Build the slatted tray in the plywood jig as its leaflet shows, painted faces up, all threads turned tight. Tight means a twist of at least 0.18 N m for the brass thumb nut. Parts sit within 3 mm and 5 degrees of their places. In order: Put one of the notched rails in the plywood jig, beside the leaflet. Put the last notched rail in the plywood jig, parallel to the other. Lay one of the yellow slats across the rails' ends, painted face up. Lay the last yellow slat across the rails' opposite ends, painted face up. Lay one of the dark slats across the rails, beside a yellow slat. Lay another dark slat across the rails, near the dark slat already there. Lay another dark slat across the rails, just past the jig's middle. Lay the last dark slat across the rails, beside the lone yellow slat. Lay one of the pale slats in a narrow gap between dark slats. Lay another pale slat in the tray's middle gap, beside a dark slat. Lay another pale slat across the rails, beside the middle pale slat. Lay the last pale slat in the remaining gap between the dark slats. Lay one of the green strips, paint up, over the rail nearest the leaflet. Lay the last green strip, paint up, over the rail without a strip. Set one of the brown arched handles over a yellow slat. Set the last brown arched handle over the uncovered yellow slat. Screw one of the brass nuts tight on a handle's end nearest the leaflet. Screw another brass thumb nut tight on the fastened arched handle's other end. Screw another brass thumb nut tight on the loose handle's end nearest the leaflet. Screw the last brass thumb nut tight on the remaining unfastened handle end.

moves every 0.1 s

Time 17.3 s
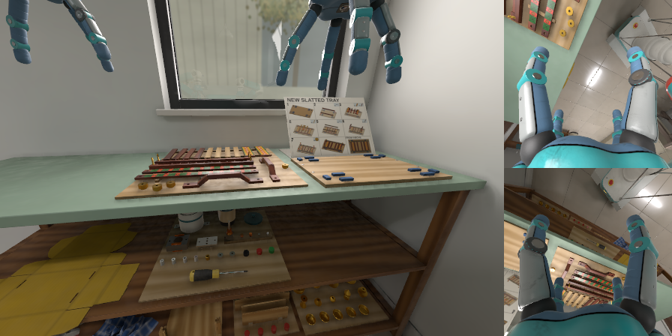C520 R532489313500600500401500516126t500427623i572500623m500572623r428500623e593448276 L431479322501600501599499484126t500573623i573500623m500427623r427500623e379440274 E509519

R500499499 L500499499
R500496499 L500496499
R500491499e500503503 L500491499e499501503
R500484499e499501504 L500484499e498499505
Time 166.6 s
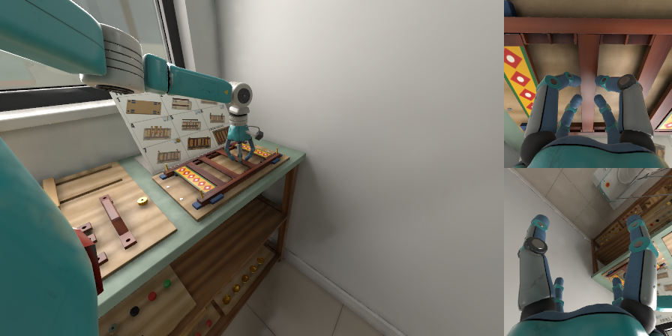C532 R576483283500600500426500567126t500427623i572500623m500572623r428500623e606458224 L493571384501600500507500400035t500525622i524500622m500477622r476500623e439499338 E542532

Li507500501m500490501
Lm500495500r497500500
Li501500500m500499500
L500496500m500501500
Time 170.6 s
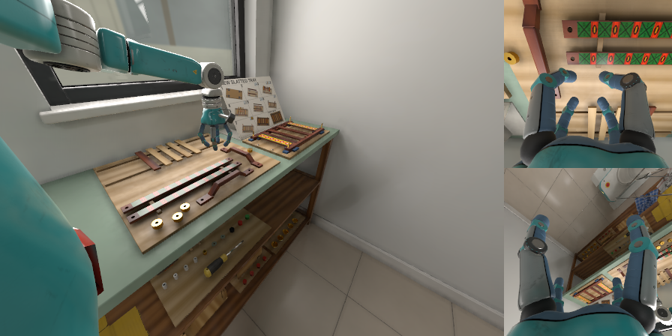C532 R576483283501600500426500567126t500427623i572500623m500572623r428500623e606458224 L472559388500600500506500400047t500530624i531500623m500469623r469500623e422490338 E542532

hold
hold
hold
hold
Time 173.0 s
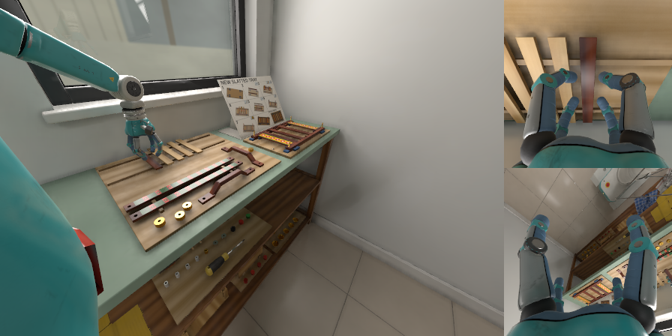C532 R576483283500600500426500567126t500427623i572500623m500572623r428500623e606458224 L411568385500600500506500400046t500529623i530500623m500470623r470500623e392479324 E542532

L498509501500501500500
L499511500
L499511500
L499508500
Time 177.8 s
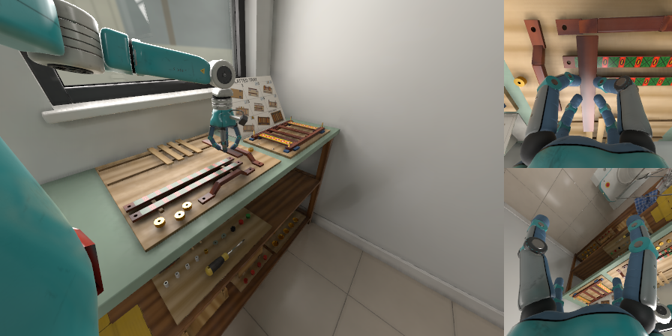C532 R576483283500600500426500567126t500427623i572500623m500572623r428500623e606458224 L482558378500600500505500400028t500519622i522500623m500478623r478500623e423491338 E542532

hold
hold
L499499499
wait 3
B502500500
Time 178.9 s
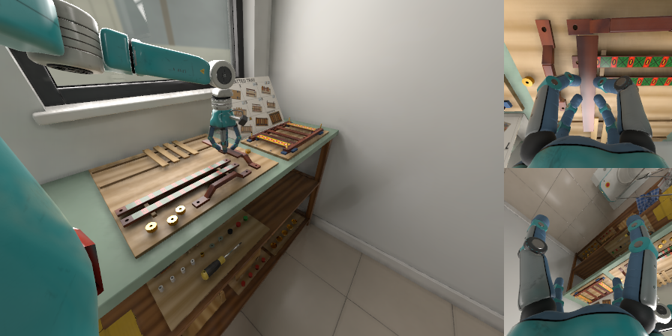C532 R576483283501600500426500567126t500427623i572500623m500572623r428500623e606458224 L482558378500600500505500400028t500519622i522500623m500478623r478500623e423491338 E542532

B540500500
B548500500
B554500500
B559500500
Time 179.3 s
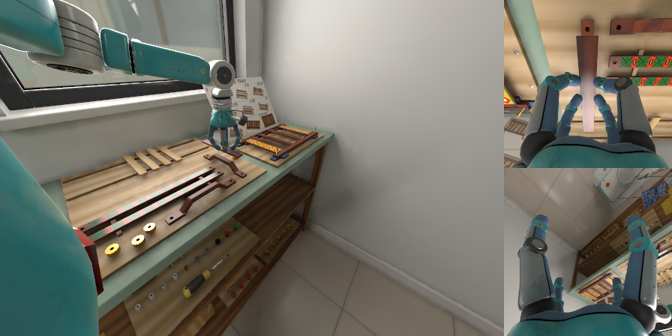C532 R576483283501600500426500567126t500427623i572500623m500572623r428500623e606458224 L482558378500600500505500400028t500519622i522500623m500478623r478500623e423491338 E542532

B564500500
B568500499
B570500499
B571500499
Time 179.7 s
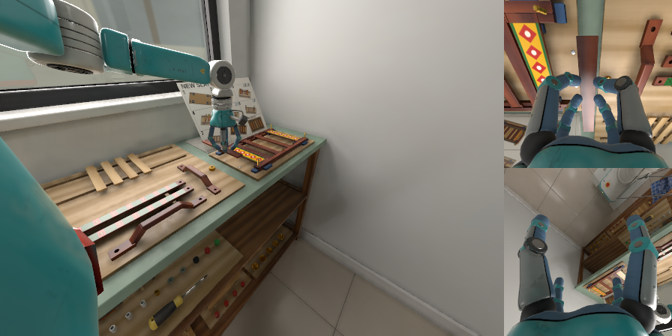C532 R576483283500600500426500567126t500427623i572500623m500572623r428500623e606458224 L482558378500600500505500400028t500519622i522500623m500478623r478500623e423491338 E542532

B572500499
B572500499
B569500499
B565500499
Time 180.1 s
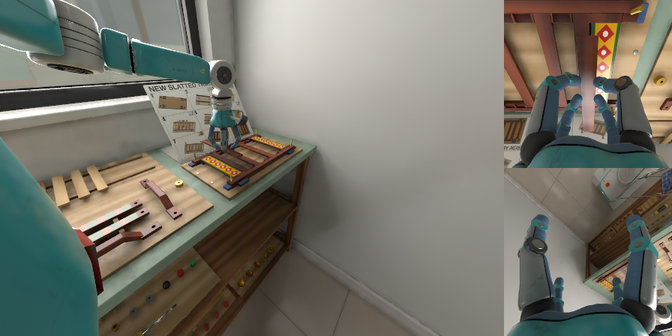C532 R576483283500600500426500567126t500427623i572500623m500572623r428500623e605458223 L481558378500600500505500400028t500519622i522500623m500478623r478500623e422490338 E542532

B562500499
B557500499
B551500499
B544500500
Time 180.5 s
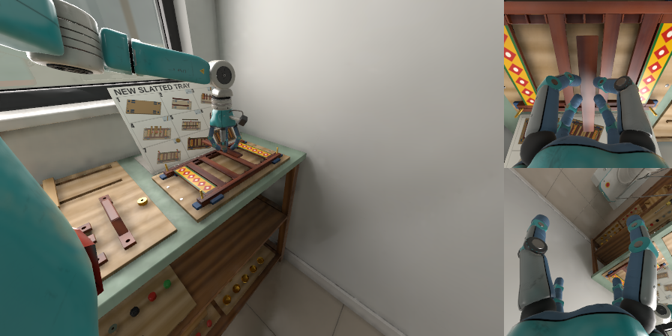C532 R576483283500600500426500567126t500427623i572500623m500572623r428500623e607458225 L481558378500600500505500400028t500519622i522500623m500478623r478500623e424490340 E542532

B536500500
B528500500
B520500500
B512500500
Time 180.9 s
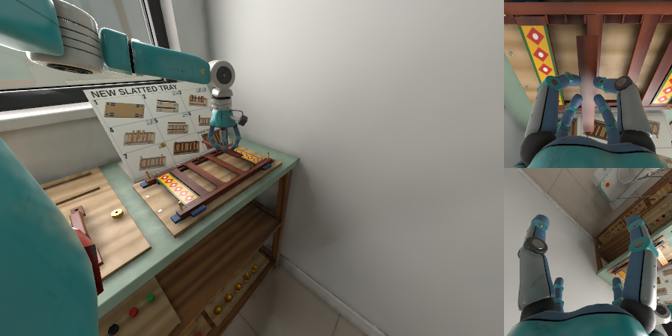C532 R576483283500600500426500567126t500427623i572500623m500572623r428500623e605458223 L481558378500600500505500400028t500519622i522500623m500478623r478500623e422490338 E542532

hold
hold
hold
hold
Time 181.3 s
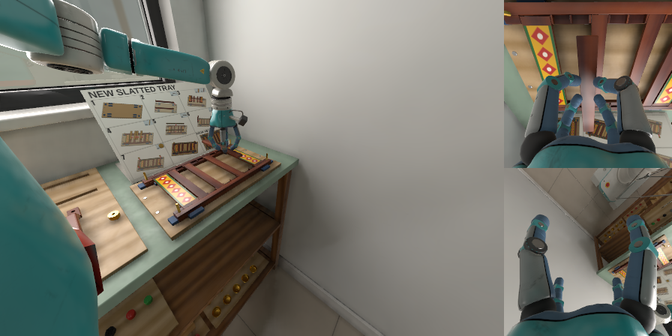C532 R576483283500600500426500567126t500427623i572500623m500572623r428500623e606458224 L482558378500600500505500400028t500519622i522500623m500478623r478500623e423491338 E542532

hold
hold
hold
hold
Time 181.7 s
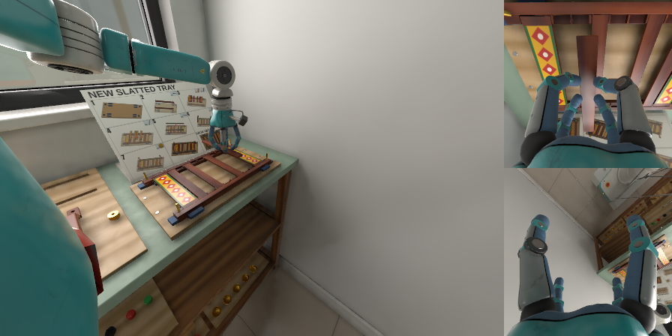C532 R576483283500600500426500567126t500427623i572500623m500572623r428500623e606458224 L482558378500600500505500400028t500519622i522500623m500478623r478500623e423491338 E542532

hold
L504499501
L510499503
L519500505
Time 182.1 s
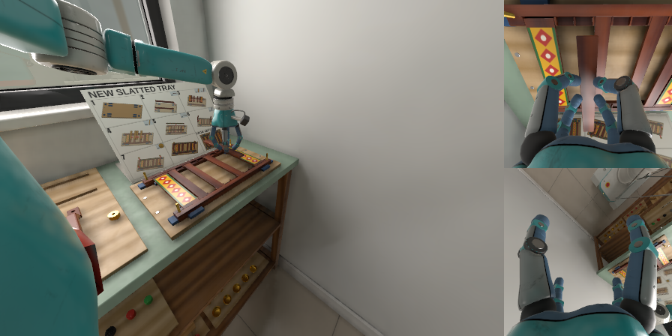C532 R576483283500600500426500567126t500427623i572500623m500572623r428500623e606458224 L484558379500600500505500400028t500519622i522500623m500478623r478500623e425491339 E542532

L525504507
L520514506
L512522503
L504520501
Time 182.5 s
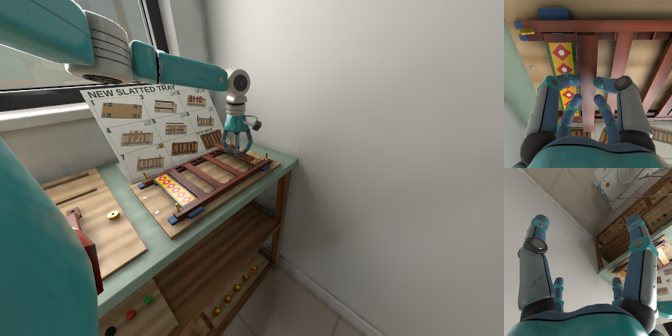C532 R576483283500600500426500567126t500427623i572500623m500572623r428500623e606458224 L492564382500600500505500400028t500519622i522500623m500478623r478500623e435495339 E542532

L500513500
L499506499
hold
hold
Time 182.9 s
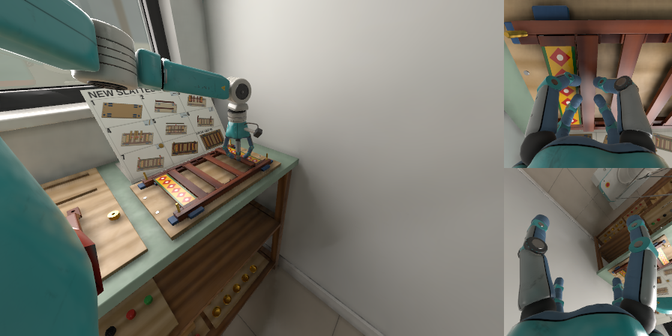C532 R576483283500600500426500567126t500427623i572500623m500572623r428500623e606458224 L492568382500600500505500400028t500519622i522500623m500478623r478500623e436497339 E542532

hold
hold
L499500499501500501500
L499502499
L500504499501501501500
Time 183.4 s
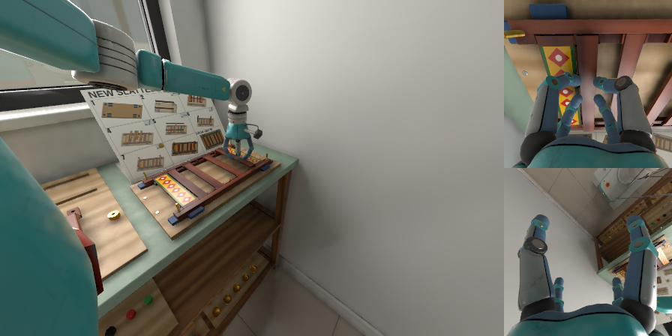C532 R576483283500600500426500567126t500427623i572500623m500572623r428500623e606458224 L492569382499600501505501400028t500519622i522500623m500478623r478500623e436498339 E542532

L500503500
L501501501
L500499500
L498499498
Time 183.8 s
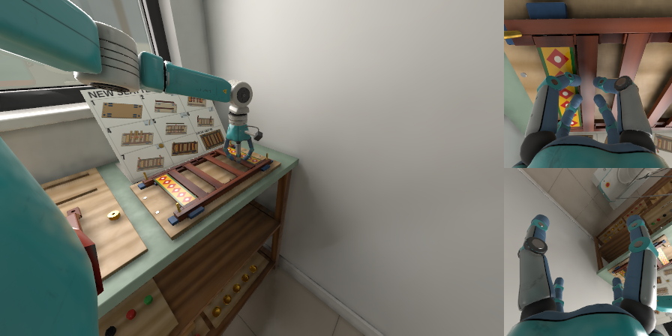C532 R576483283500600500426500567126t500427623i572500623m500572623r428500623e606458224 L492570382498600501504501400028t500519622i522500623m500478623r478500623e437498339 E542532

L498499497500499499500
L500499497
L502499498499500499500
L502499500
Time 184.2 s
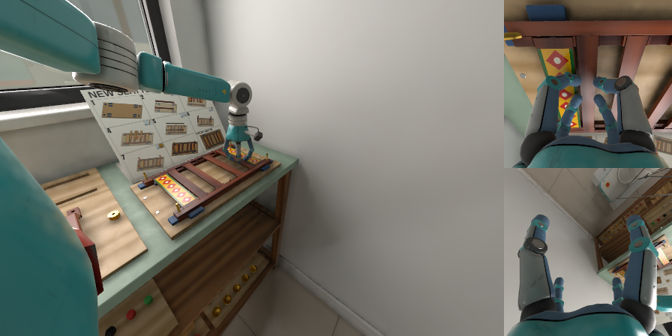C532 R576483283500600500426500567126t500427623i572500623m500572623r428500623e606458224 L492570381499600501505501400028t500519622i522500623m500478623r478500623e436498338 E542532

L501498500499500499500
L499498498
L499499498
L499500499
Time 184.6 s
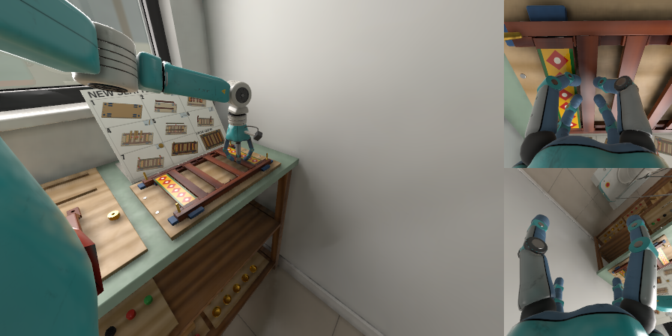C532 R576483283500600500426500567126t500427623i572500623m500572623r428500623e606458224 L492570381500600500505500400028t500519622i522500623m500478623r478500623e436498338 E542532

L500500500
hold
hold
Lt500491496
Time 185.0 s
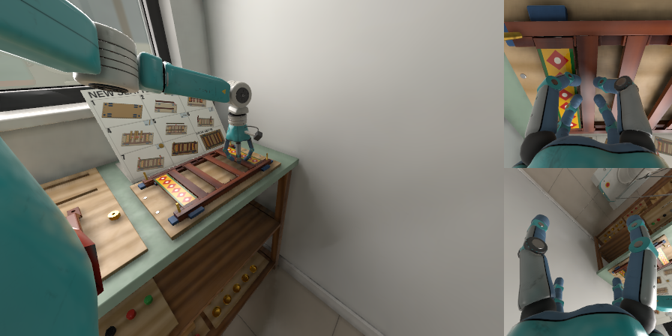C532 R576483283500600500426500567126t500427623i572500623m500572623r428500623e606458224 L492570382500600500505500400028t500519622i522500623m500478623r478500623e437499338 E542532

Lt500495498i491500496m500509496r509500496
Lt500503500i500500499m500500499r500500499
L499500500t500509501i506500501m500494501r494500501
Lt500510501i507500501m500492501r493500501
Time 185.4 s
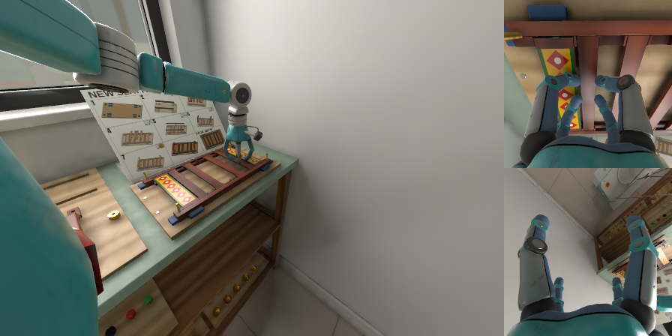C532 R576483283500600500426500567126t500427623i572500623m500572623r428500623e606458224 L492570382500600500505500400034t500525623i523500622m500477622r475500623e437499338 E542532

Lt500507501i508500501m500491501
Li508500501m500492501
Li507500501m500493501r499500500
L499499499
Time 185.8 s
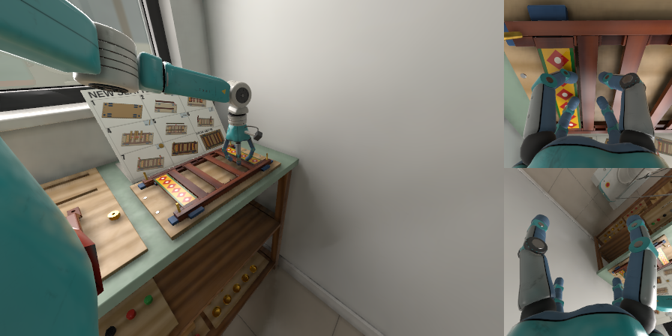C532 R576483283500600500426500567126t500427623i572500623m500572623r428500623e606458224 L492570382500600500505500400045t500529623i529500623m500471623r471500623e437499338 E542532

L499495499
L498490500i503500501
L495480502i499500500m500501500
L489473502i497500500m500503500
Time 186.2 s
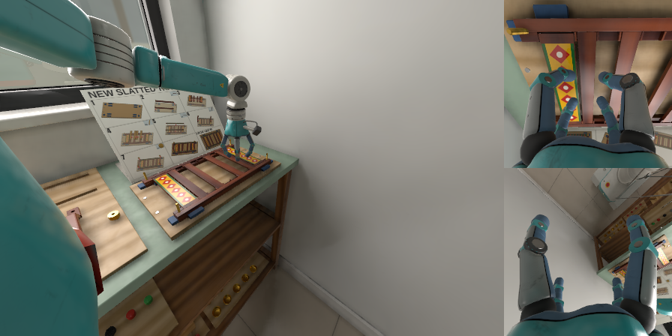C532 R576483283500600500426500567126t500427623i572500623m500572623r428500623e606458224 L491565382500600500505500400048t500529623i532500623m500468623r471500623e435496339 E542532

L475476505
L462483508
L459491508
L465496507i499500500m500501500
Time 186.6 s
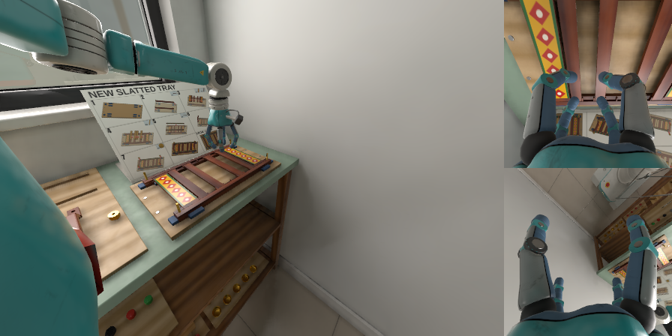C532 R576483283500600500426500567126t500427623i572500623m500572623r428500623e606458224 L478559385500600500505500400045t500529623i530500623m500470623r471500623e424491339 E542532

L476499504
L485498503
L493498501
hold
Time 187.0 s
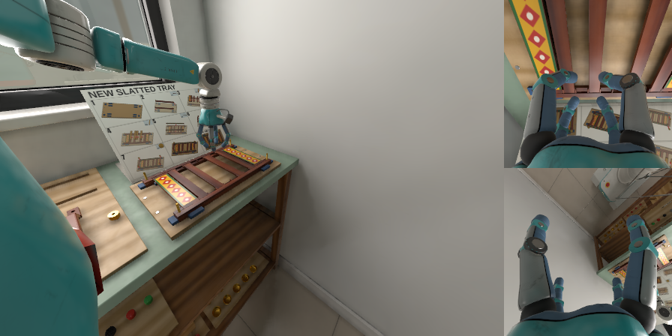C532 R576483283500600500426500567126t500427623i572500623m500572623r428500623e606458224 L471559387500600500505500400045t500529623i529500623m500471623r471500623e420489338 E542532

hold
hold
B498500500
B490500500
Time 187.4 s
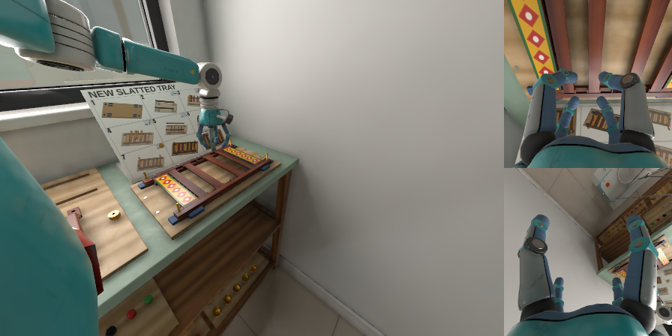C532 R576484283500600500426500567126t500427623i572500623m500572623r428500623e606458224 L471559386500600500505500400045t500529623i529500623m500471623r471500623e420489338 E542532

B479500500
B468500500
B458500499
B449500499
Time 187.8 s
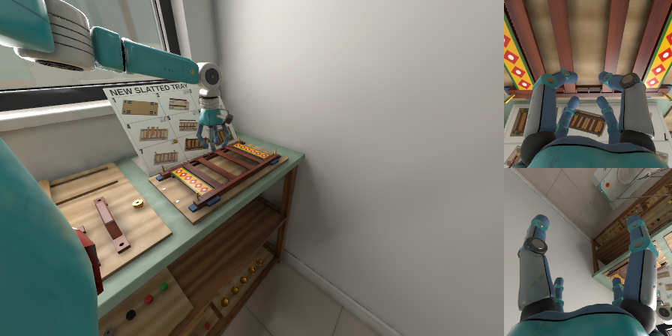C532 R576483283500600500426500567126t500427623i572500623m500572623r428500623e607458226 L471559386500600500505500400045t500529623i529500623m500471623r471500623e421489339 E542532

B442500499
B437500499
B434500499
B433500499
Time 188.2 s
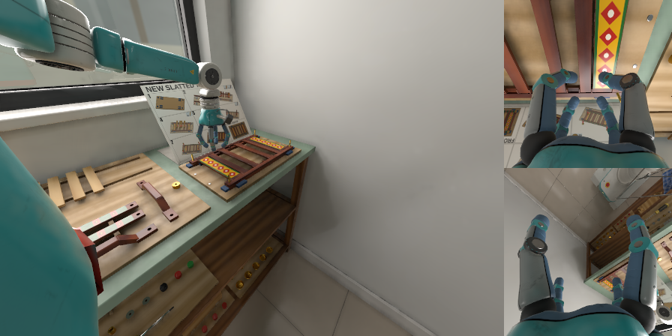C532 R576483283500600500426500567126t500427623i572500623m500572623r428500623e608458226 L471559387500600500505500400045t500529623i529500623m500471623r471500623e422489340 E542532

B434500499
B437500499
B442500499
B450500499
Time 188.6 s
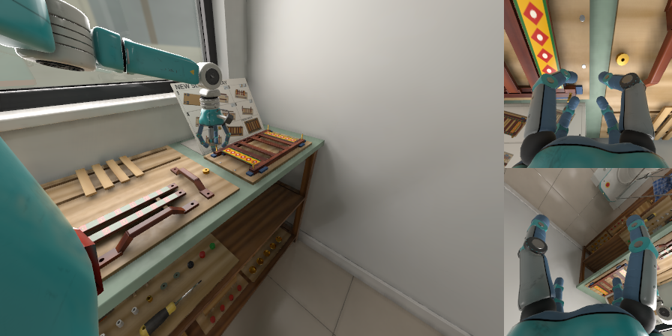C532 R576483283501600500426500567126t500427623i572500623m500572623r428500623e608458226 L471559387500600500505500400045t500529623i529500623m500471623r471500623e422489340 E542532

B458500499
B468500499
B480500499
hold
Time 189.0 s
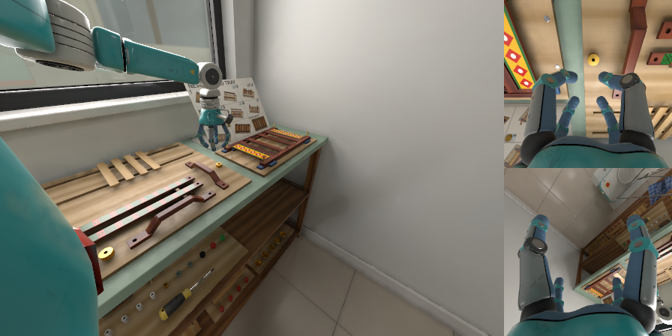C532 R576483283501600500426500567126t500427623i572500623m500572623r428500623e607458225 L471559387500600500505500400045t500529623i529500623m500471623r471500623e420489338 E542532

hold
hold
hold
hold
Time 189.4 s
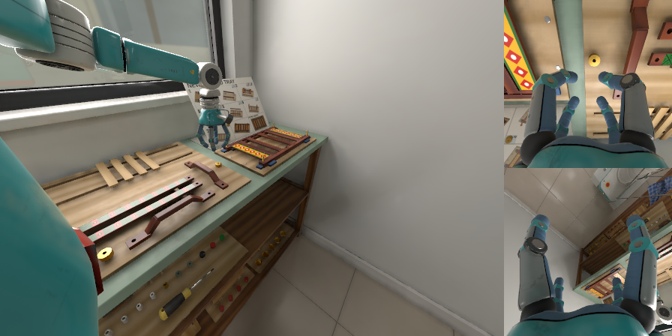C532 R576483283500600500426500567126t500427623i572500623m500572623r428500623e606458224 L471559387500600500505500400045t500529623i529500623m500471623r471500623e420489338 E542532

hold
hold
L494499500i501500500m500499500r499500500
L486498498
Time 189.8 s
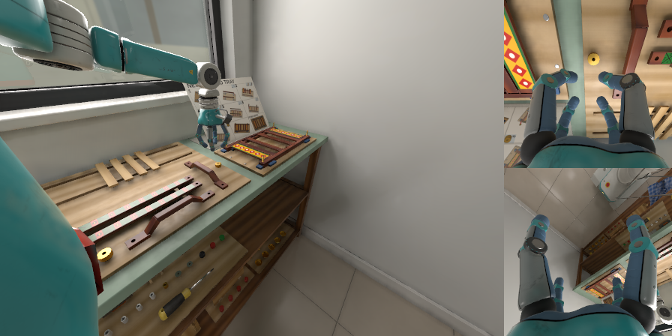C532 R576483283500600500426500567126t500427623i572500623m500572623r428500623e606458224 L469559387500600500505500400045t500529623i529500623m500471623r471500623e419489337 E542532

L474498498
L463499498
L450499498
L440498497
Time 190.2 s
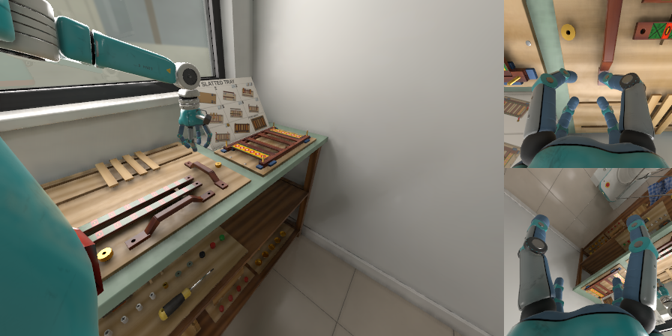C532 R576483283500600500426500567126t500427623i572500623m500572623r428500623e606458224 L455559386500600500505500400046t500529623i530500623m500470623r470500623e409485334 E542532

L434498497500499500500
L432499497
L433501497
L437504497
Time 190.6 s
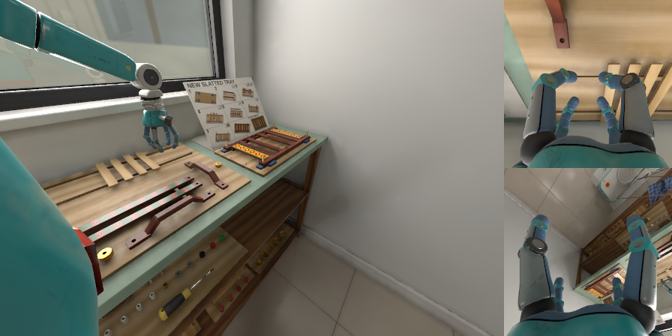C532 R576483283500600500426500567126t500427623i572500623m500572623r428500623e606458224 L427560385500600500506500400046t500529623i530500623m500470623r470500623e395477327 E542532

L448509498
L461513498
L479514498
L493513499
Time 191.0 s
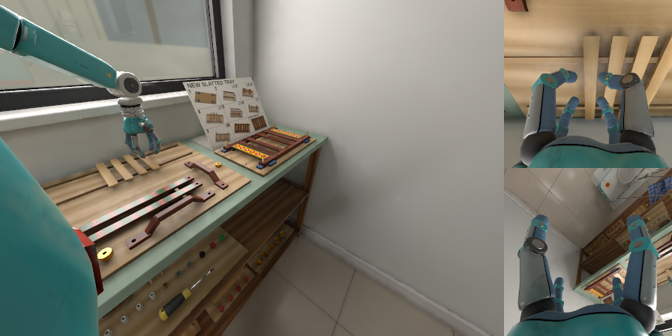C532 R576483283500600500426500567126t500427623i572500623m500572623r428500623e606458224 L410566385500600500506500400046t500529623i530500623m500470623r470500623e392477324 E542532

L499507499
hold
hold
hold
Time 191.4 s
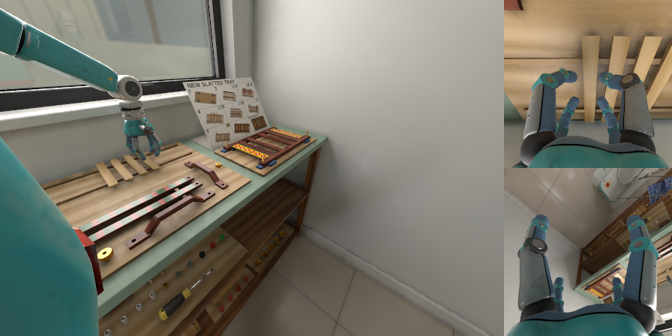C532 R576483283500600500426500567126t500427623i572500623m500572623r428500623e606458224 L410567385500600500506500400046t500529623i530500623m500470623r470500623e392478324 E542532

L499501500
L498503500
L498506499
L497509499
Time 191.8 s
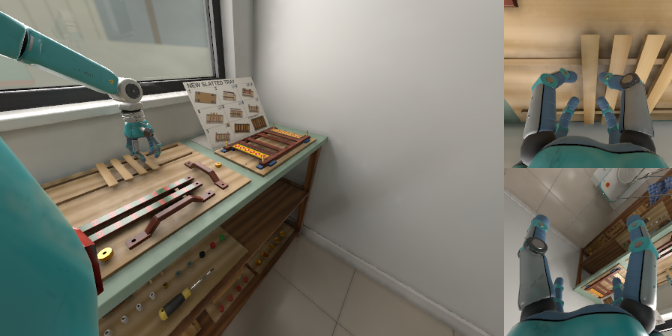C532 R576483283500600500426500567126t500427623i572500623m500572623r428500623e606458224 L409569385500600500506500400046t500529623i530500623m500470623r470500623e392479324 E542532

L498511499
L498510499
L499507499
L499504499
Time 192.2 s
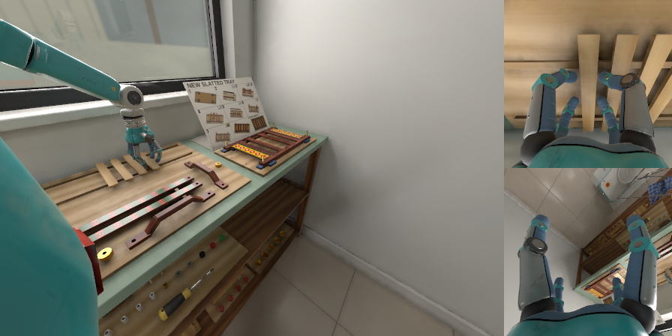C532 R576483283500600500426500567126t500427623i572500623m500572623r428500623e606458224 L409573385500600500506500400046t500529623i530500623m500470623r470500623e393483324 E542532

hold
L500499500
hold
hold
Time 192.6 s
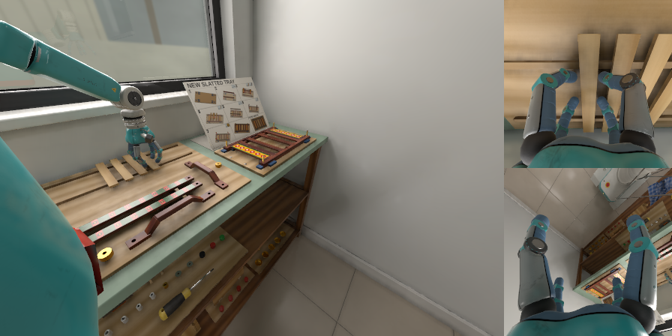C532 R576483283500600500426500567126t500427623i572500623m500572623r428500623e606458224 L409574385500600500506500400046t500529623i530500623m500470623r470500623e393483324 E542532

Lt500495500i495500500m500505500r505500500
Lt500494500
Lt500494500i494500500m500506500r506500500
Lt500494500i494500500m500506500r506500500
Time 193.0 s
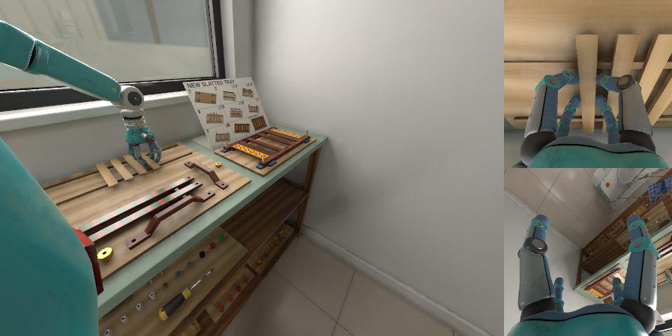C532 R576483283500600500426500567126t500427623i572500623m500572623r428500623e606458224 L409574385500600500506500400037t500524624i526500624m500474623r474500623e393483324 E542532

Lt500499500i499500500m500506500r506500500
Lt500496498i495500498m500505498r505500498
Lt500492496i489500495m500510495r510500495
Lt500488495i483500493m500515493r515500493
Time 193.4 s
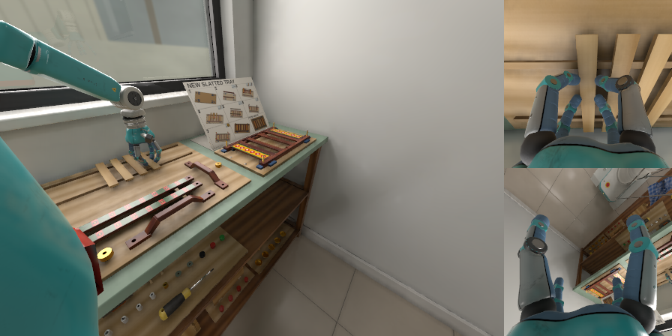C532 R576483283500600500426500567126t500427623i572500623m500572623r428500623e606458224 L409574385500600500506500400031t500522623i524500623m500477623r478500623e393483324 E542532

L500498499m500515493
L500494499t500494498i489500496m500510496r510500496
L500488499t500494497i488500495m500512495r512500495
L505475500t500493497i487500495m500513495r513500495
